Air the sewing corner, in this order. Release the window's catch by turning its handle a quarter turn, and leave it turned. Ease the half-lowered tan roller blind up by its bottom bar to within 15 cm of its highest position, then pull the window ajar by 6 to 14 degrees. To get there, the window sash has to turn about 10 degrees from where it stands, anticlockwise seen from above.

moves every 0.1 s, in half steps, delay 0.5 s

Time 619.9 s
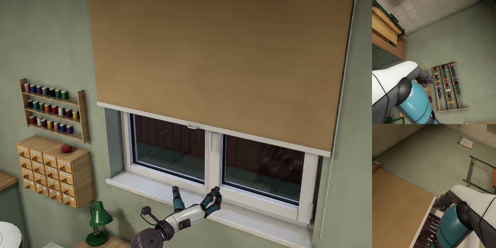C522 R505680537518484597598495481119t521486652i530630654m506630655e497784429 L231680637581487557551469420119t521513652i530370654m506370654e208788547

hold
R506498511498500496500t500503501i500497501m500496500e512506518
R513496525495500491500t500507501i500493501m500493500e526512545
R525494550491502484500t500510501i500490501m500490500e545516583
R535490574489504476500t500511500i500490500m500490500e545510583
R539488590487504471500t500510500i500491500m500489500e531490558
R536492592485506467500t500510500i500490500m500489500
R529496591486508466500t500510500i500490500m500489500
R523500594488508465500t500511500i500490500m500489500
R521508598487508468500t500511500i500490500m500490500
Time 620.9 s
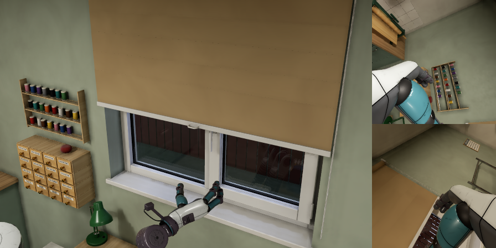C522 R510678546517487598597483481101t522497653i530618655m506620654e505786443 L231680637582487557551469420119t521513652i530370654m506370654e208788547

R518514601487510468500t500510500i500489500m500489500
R511518601489510467500t500510500i500489500m500489500
R506522599491510466500t500509500i500489500m500489500e516470534
R500526598491510466500t500509500i500489500m500490500e516470534
R495530596491510466500t500509500i500489500m500490500
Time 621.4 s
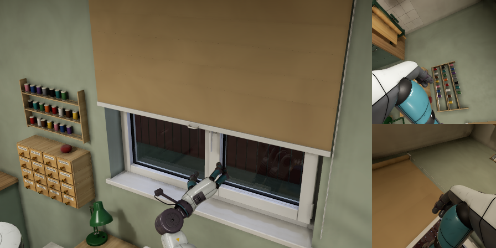C522 R518678572520496598585452480068t521514653i530602655m506602655e510780452 L231680637581487557551469420119t521513652i530370654m506370654e208788547

R493534597491512466500t500510500i500489500m500489500
R492538600491512466500t500510500m500489500
R488538600493510465500t500511500i500493500m500495500
R484540597493510465500t500500499i500497499
R483540595494510467500t501509497i500491497m500496498
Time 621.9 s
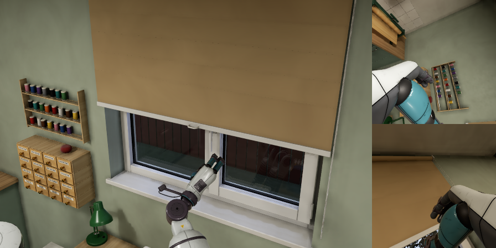C522 R520684599529498596564426479037t521528653i530584655m506585655e515772463 L231680637581487557551469420119t521513652i530370654m506370654e208788547

R482540594494510467500t500501500i500499500m500498500
R482542594493508465500t500502501
R482544594491508466500t499497501i500503501
R483540591492508468500t500509498i500494498m500497499
R485536585492508468500t500501500i500501500m500501500
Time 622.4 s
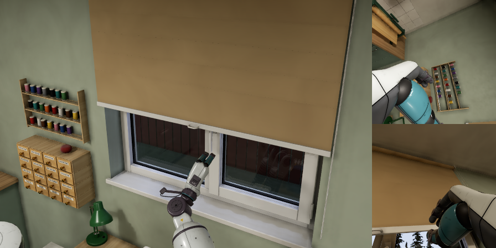C522 R517694625537494593535408480015t522539652i530573654m506575654e519768479 L231680637581487557551469420119t521513652i530370654m506370654e208788547

R487530568493508474500m500501500
R491520546495506482500i500504501
R494510523497502490500
hold
R502500499
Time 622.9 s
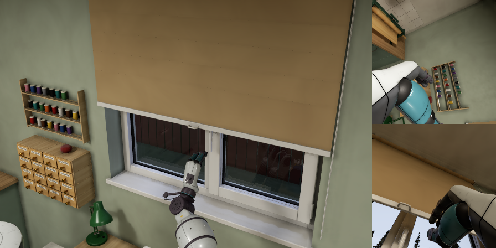C522 R512705650542488590503401485006t522545652i530571654m506573654e521763497 L231680637581487557551469420119t521513652i530370654m506370654e208788547

hold
hold
R499502512502500499500
R499508528504502498500
R498516556507502496500
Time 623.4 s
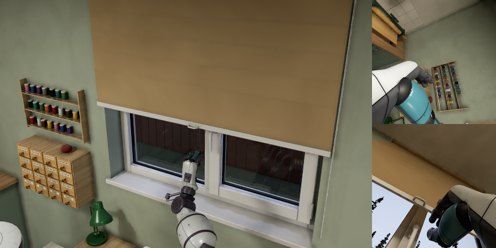C522 R511708656543486589494401488013t522542653i530574655m506574654e521761502 L231680637581487557551469420119t521513652i530370654m506370654e208788547

R498524581509504495500
R498530598511506494500
R498532606512506493500
R500528602513504495500
R505524593512504496500
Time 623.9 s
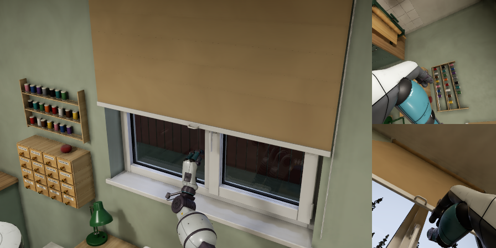C522 R511709662544483588492401485013t522542653i530574655m506575654e520761509 L231680637581487557551469420119t521513652i530370654m506370654e208788547

R514516581507504496500
R524508569504502498500
R533504553
R539502534e487492530
R541498512
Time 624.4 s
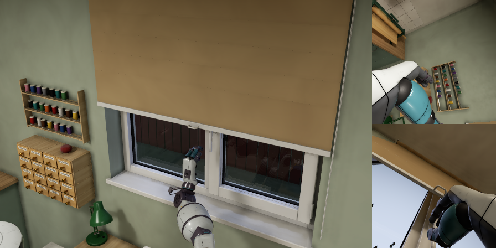C522 R512716688546471584486404475013t522542653i530574655m506575654e514760537 L231680637581487557551469420119t521513652i530370654m506370654e208788547

R536496492
R534500479500502500500
R535498477502502499500
R548496472504502500500
R562492464509502500500
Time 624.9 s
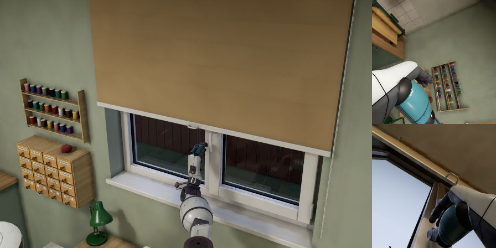C522 R520717701546469583485405473013t522542653i530574655m506575654e509759549 L231680637581487557551469420119t521513652i530370654m506370654e208788547

R575488457510502501500
R583482451511502503500m497502501
R583474451513502502500m496504501
R578468456513500502500m496506502
R571464459511500503500t499499501m496508503
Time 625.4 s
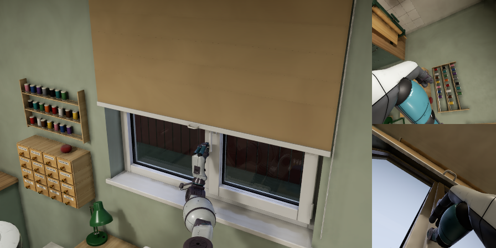C522 R523717699545466583481406472012t522542653i530574655m508573654e510760547 L229681639581487557551468420119t521513652i530370654m506370654e208788547

R571460459512500505500t498498501m496511504
R569456460514500504500t498497501m496514505
R568450461511502503500m495517506
R565446465t498495501m495520507
R560442468506500506500t499497500m494522507
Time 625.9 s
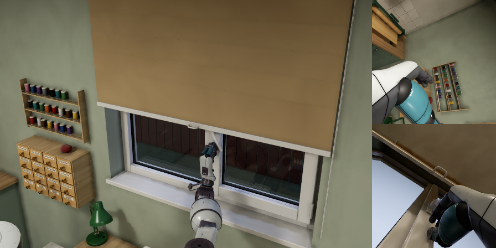C522 R534712694544459580476409467006t523544653i530574655m507565651e511759545 L229681639581487557551468420119t521513652i530370654m506370654e208788547

R549438473t500500499m494525508
R539432479t500501500m494527508
R525434484500500504500m494529509
R517440489m494531509
R512458489496498505500m494534510
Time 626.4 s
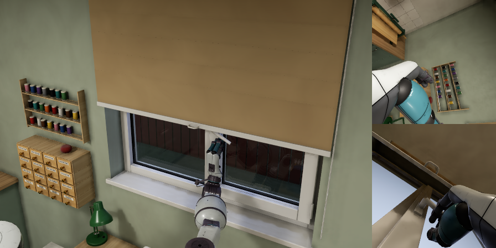C522 R541705690545454577475411462008t521540654i530574655m506563650e511759545 L230680638581487557551469420119t521513652i530370654m506370654e208788547

R513476491492498507500m494539510
R512498489489498508500i500505501m494542510
R512520489485498510500m495542510
R509526488485498510500i500501500m497536506
R504524491488498507500i500499500m499525503
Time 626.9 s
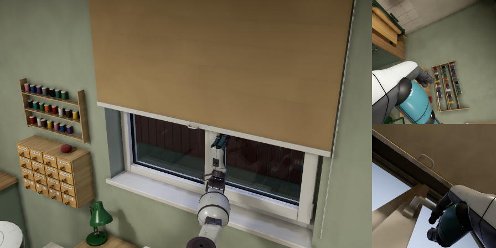C522 R545698688546453575475412460005t521541654i530571654m505561649e511758545 L232680638582487557551469420119t521513652i530370654m506370654e208788547

R499514494m500513501
Rm502502500
Rm503494500
Rm503489499
R499498498498500501500t500497500i500503500m502484497
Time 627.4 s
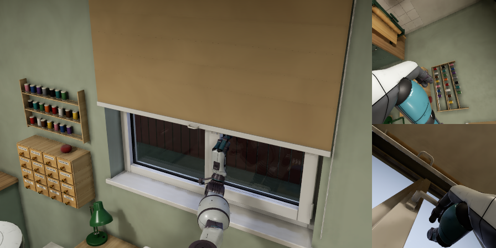C522 R547705688548462579481407468025t521541654i530575655m502598659e513759541 L231680637582487557551469420119t521513652i530370654m506370654e208788547

R492496489t500494500i500507500m501488496
R479494477496500502500t500492500i500509500m500495496
R462490459495500503500i500506500m500499498
R441484441494498506500
R428482430492498507500e524506419
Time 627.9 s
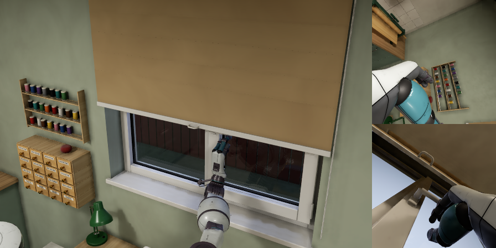C522 R546706687548464580481407469022t521541654i530575655m506590658e513759540 L231680637581487557551469420119t521513652i530370654m506370654e208788547

R423480428489500506500e520512423
R418472437491500505500e513514441
R415458452493500504500
R412446472493500504500
R414436487493500504500
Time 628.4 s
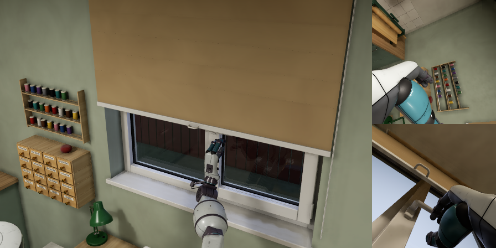C522 R534704676550471582485404474031t521533654i530583655m506584655e518759525 L231680637582487556551469420119t521513652i530370654m506370654e208788547

R416428495495500503500
R419428498496500502500
R437438509496500502500
R463452524
R493472538498500501500
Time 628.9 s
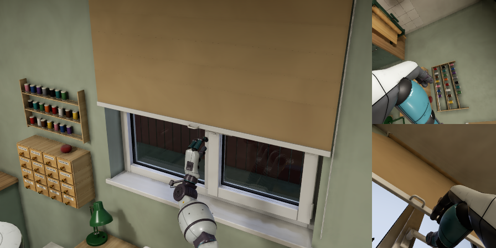C522 R511693664551479583489402482031t521533654i530583655m506584655e519760517 L231680637582487556551469420119t521513652i530370654m506370654e208788547

R513490541
R523498535
R522500529
R514498517
hold
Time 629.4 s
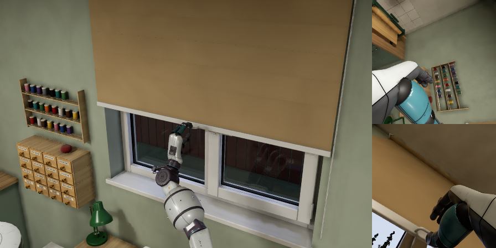C522 R498678669552483584491401485031t521533654i530583655m506584655e517757529 L231680637581487557551469420119t521513652i530370654m506370654e208788547

hold
hold
Rt501503500m500499500
Rt501506500i500496500m500496500
Rt500507500i500495500m500495500
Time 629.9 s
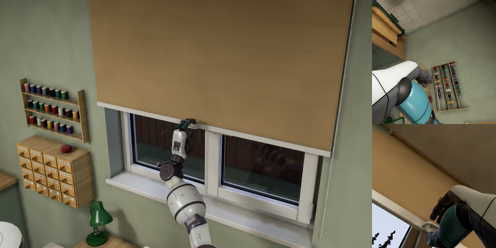C522 R502678676552483584491401485031t521533654i530583655m506584655e515756533 L231680637581487557551469420119t521513652i530370654m506370654e208788547

Rt500506500i500495500m500495500
Rt500505500i500495500m500495500
Rt500505500i500495500m500495500
Rt500505500i500495500m500495500
Ri500495500m500494500
Ri500499500m500499500
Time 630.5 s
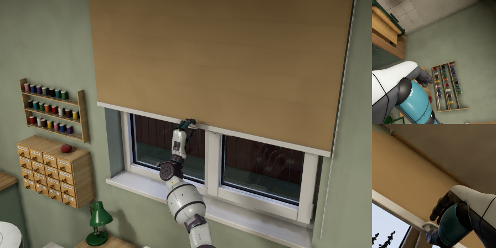C522 R502678676552483584491401485021t521539654i530580655m506580655e515756533 L231680637581487557551469420119t521513652i530370654m506370654e208788547

Rt501509497i500495498m500498499
Rt502517494i500491496m500496497
R500490500t502518493i500490496m500495497
R499474498t502518493i500490497m500495498
R498454496t502519492i499489496m500495498
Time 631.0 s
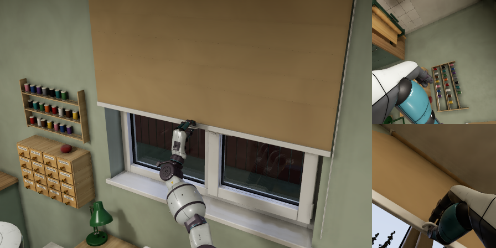C522 R502678676552483584491401485007t522545654i530572655m506572655e515756533 L231680637581487557551469420119t521513652i530370654m506370654e208788547

R497436495502500499500t502521491i499488495m501494498
R497418495t502521492
R497404495502500499500t502519492i500489496m500495498
R497394495t502518493i500490496m500496498
R497392495502500499500t501517494i500491497e482468542
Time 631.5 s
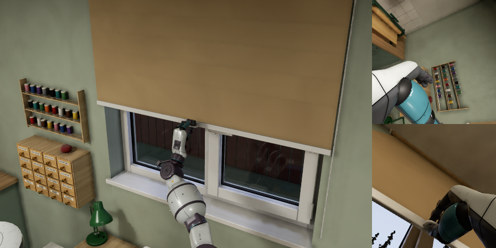C522 R502675676552483584491401486000t522551652i530568653m506569653e515756535 L231680637581487557551469420119t521513652i530370654m506370654e208788547

R497392495504500498500t501515494i500492497m500497499e481464540
R497394495e477462542
R497396495t501514495i500493497m500497499e475462543
R497392495502500499500t501512496e472454540 Le498498501
R497392495504500498500i499494498m500498499e468446538
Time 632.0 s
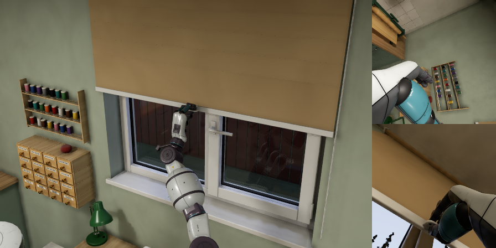C522 R502652676552482583490402485000t522551652i530567653m506569653e510750545 L231680637581487557551469420119t521513652i530370654m506370654e209788546

R497394495t501511496
R499392494t501512496
R499394494504500498500t501511496i500494498
R499394494e455436531
R499394494e452426526
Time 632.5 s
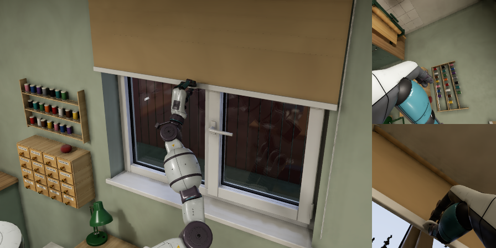C522 R502624676552480583489402483000t522551652i530567653m506569653e503738556 L231680637581487557551469420119t521514652i530370654m506370654e208788546

R499394494502500499500t500510497i500495498e447424524
R499394494504500498500e443420521
R499406494e443426517
R499418494e445432512
R500440496t500510497e455446506
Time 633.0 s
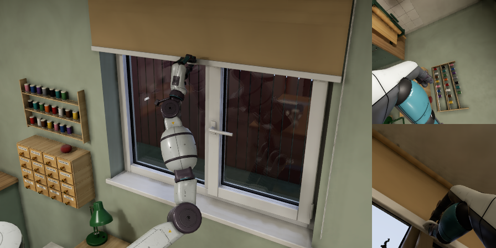C522 R502596676552478583488402482000t522551652i529568653m506569653e491721566 L231680637581487557551469420119t521514652i530370654m506370654e208788547

R499458494502500499500t500508497
R499476494i500496499
Rt500507498m500499500
hold
hold
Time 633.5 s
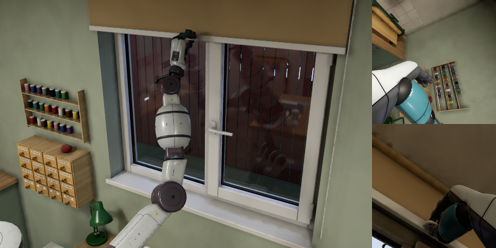C522 R502572676552477582487403481000t522550652i530568653m506569653e477702570 L231680637581487557551469420119t521514652i530370654m506370654e208788546

Rt500506498i500497499
R499498494t500503499i500498500m500499500
R498498492t500500499i500500499m500500499
R497498490t500499500i500501500m500501500
R493498488
R487498475i500501500m500501500
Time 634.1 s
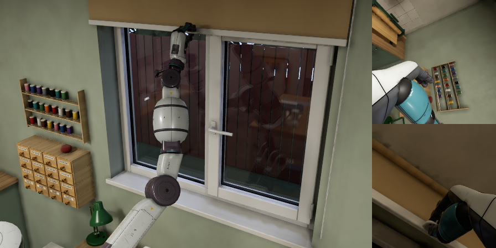C522 R502568676552476582487403480000t522550653i530568654m506570654e475700570 L231680637581487557551469420119t521514652i530370654m506370654e208788546

R477502462t500500499i500501500m500502500
R471510445t500497499i500505500m500506500
R470526441t499490499i500510500m500509500
R494558463498500501500t499487500i500512500m500511500e553564485
R519588490496500502500t500487501i500512501m500511501e554578487
R537606510495500503500m500506501e555580480
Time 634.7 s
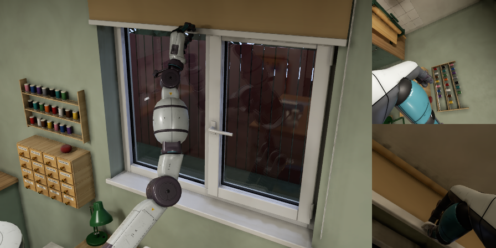C522 R501568673552476582487403480006t522545654i530571654m506571654e478702568 L231680638582487557551469420119t521514652i530370654m506370654e208788546

R541608512i500503500m500503500e555576471
R539602504496500502500t500498500e553572463
R534600500496500502500e547568461
R533602503496500502500e543566461
R534606509495500503500e539564459
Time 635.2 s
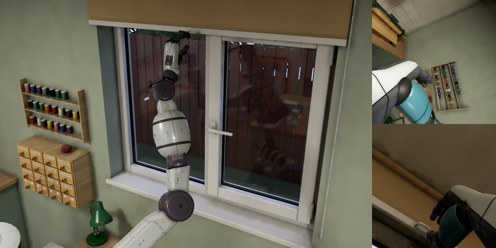C522 R498582663552477582488403481033t521532653i530585655m505586655e493719562 L231680637581487557551469420119t521514652i530370654m506370654e208788547

R535604511e537556451
R536610512495500503500
R537604505
R535598502495500503500
R534602504
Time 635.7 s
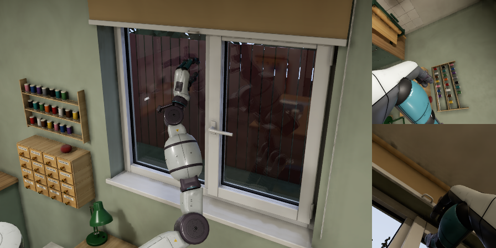C522 R507610664552480583489402483037t522529653i530587654m505587654e505737552 L231680637581487557551469420119t521514652i530370654m506370654e208788546

R534602504496500502500
R536606508495500503500
R534604509
R535604506497500504500
R534602504495500503500
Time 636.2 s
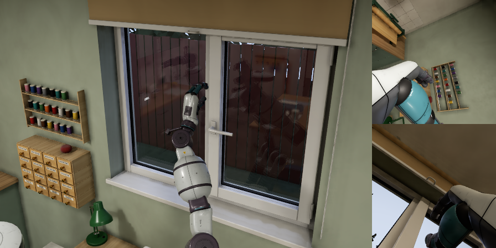C522 R517638666553484583492401487037t522529653i530587654m505587654e513751538 L231680637582487556551469420119t521514652i530370654m506370654e208788547

R534602504495500503500
R534598509
R538580525496500502500
R543558543496500502500
R540532553
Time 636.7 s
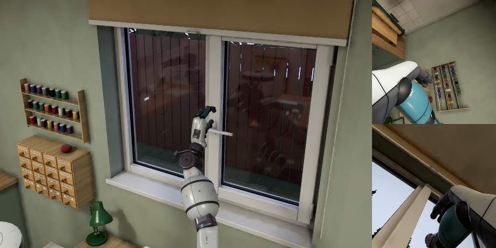C522 R526667667553488584494401490037t522529653i530587654m505587654e518758524 L231680637582487557551469420119t521514652i530370654m506370654e208788547

R538512557
R535500556
R534498554
R528498544
R520498533
